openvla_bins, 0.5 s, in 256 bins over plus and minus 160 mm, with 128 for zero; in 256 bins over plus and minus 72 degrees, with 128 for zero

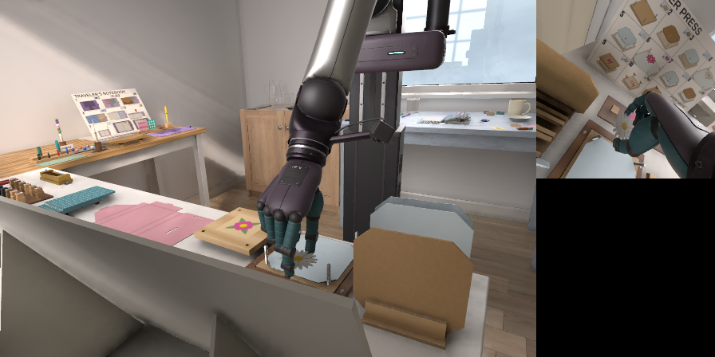R 47 113 478, 6 95 32, -53 30 -79, 32, tips 15 15 125, 15 80 126, 7 44 71, -10 41 62, -22 39 57. Base. Camera 331, -6 -95 -31

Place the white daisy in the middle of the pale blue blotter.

146 128 185 128 131 129 44 128 128 128 128 128 128 128 128 128 128 128 128 128 128 128 128 128 128
